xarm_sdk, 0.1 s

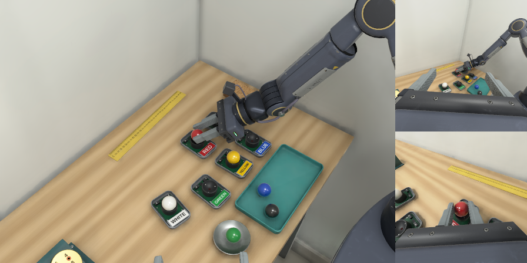R 607 -81 52, 64 51 -57, 63 -78 0, 31. L 336 272 282, 61 -79 -7, -78 -62 10, 110. Camera 218 447 812, 39 -53 -75, -79 -61 2
right.set_servo_cartesian([606.7, -81.2, 52.3, 179.7, -55.3, 39.0])
right.set_gripper_position(243)
left.set_servo_cartesian([336.0, 272.0, 282.4, 125.3, -83.0, 2.9])
left.set_gripper_position(850)

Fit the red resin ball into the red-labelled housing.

right.set_servo_cartesian([606.7, -81.3, 44.5, 180.5, -55.3, 38.4])
right.set_gripper_position(2)
left.set_servo_cartesian([335.7, 271.8, 282.5, 125.5, -83.1, 2.7])
